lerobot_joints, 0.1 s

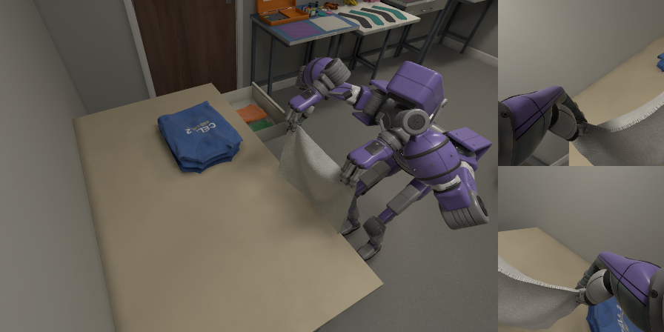R joints 145 39 -63 104 64 -99 56, 588 -130 1072, 26 0 -97, 97 0 26, 0, tips 11 40 125, 19 50 125, 4 52 126, -13 47 122. L joints 139 37 -54 104 59 -104 53, 587 133 1074, 26 0 -96, -96 0 -26, 0, tips 16 -41 124, 20 -54 126, 4 -52 125, -12 -47 121. Torso joints 220. Base. Camera 1105 468 1697, -34 -60 -73, -88 48 2
{"right_j1.pos": 144.8, "right_j2.pos": 38.9, "right_j3.pos": -62.8, "right_j4.pos": 103.6, "right_j5.pos": 64.3, "right_j6.pos": -98.6, "right_j7.pos": 56.3, "right_grip.pos": 0, "right_thumb_x.pos": 10.9, "right_thumb_y.pos": 39.6, "right_thumb_z.pos": 124.9, "right_index_x.pos": 19.4, "right_index_y.pos": 49.6, "right_index_z.pos": 125.3, "right_middle_x.pos": 3.6, "right_middle_y.pos": 52.3, "right_middle_z.pos": 125.8, "right_ring_x.pos": -12.9, "right_ring_y.pos": 47.2, "right_ring_z.pos": 121.7, "left_j1.pos": 138.8, "left_j2.pos": 36.7, "left_j3.pos": -54.1, "left_j4.pos": 104.1, "left_j5.pos": 59.5, "left_j6.pos": -103.8, "left_j7.pos": 53.4, "left_grip.pos": 0, "left_thumb_x.pos": 15.5, "left_thumb_y.pos": -41.4, "left_thumb_z.pos": 123.8, "left_index_x.pos": 20.0, "left_index_y.pos": -54.2, "left_index_z.pos": 125.9, "left_middle_x.pos": 3.9, "left_middle_y.pos": -52.5, "left_middle_z.pos": 125.0, "left_ring_x.pos": -12.4, "left_ring_y.pos": -47.5, "left_ring_z.pos": 121.2, "t1.pos": 219.7, "forward.pos": 0.0, "left.pos": 0.0, "turn_left.pos": 0.0}

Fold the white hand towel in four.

{"right_j1.pos": 144.9, "right_j2.pos": 38.9, "right_j3.pos": -62.8, "right_j4.pos": 103.6, "right_j5.pos": 64.3, "right_j6.pos": -98.7, "right_j7.pos": 56.3, "right_grip.pos": 1, "right_thumb_x.pos": 17.3, "right_thumb_y.pos": 65.2, "right_thumb_z.pos": 114.0, "right_index_x.pos": 19.5, "right_index_y.pos": 35.2, "right_index_z.pos": 118.9, "right_middle_x.pos": 4.6, "right_middle_y.pos": 43.8, "right_middle_z.pos": 121.6, "right_ring_x.pos": -12.8, "right_ring_y.pos": 47.2, "right_ring_z.pos": 121.7, "left_j1.pos": 138.8, "left_j2.pos": 36.7, "left_j3.pos": -54.0, "left_j4.pos": 104.2, "left_j5.pos": 59.4, "left_j6.pos": -103.8, "left_j7.pos": 53.5, "left_grip.pos": 0, "left_thumb_x.pos": 17.1, "left_thumb_y.pos": -60.2, "left_thumb_z.pos": 115.5, "left_index_x.pos": 20.1, "left_index_y.pos": -40.7, "left_index_z.pos": 120.6, "left_middle_x.pos": 4.8, "left_middle_y.pos": -47.4, "left_middle_z.pos": 122.8, "left_ring_x.pos": -12.4, "left_ring_y.pos": -47.9, "left_ring_z.pos": 121.2, "t1.pos": 219.7, "forward.pos": 0.0, "left.pos": 0.0, "turn_left.pos": 0.0}
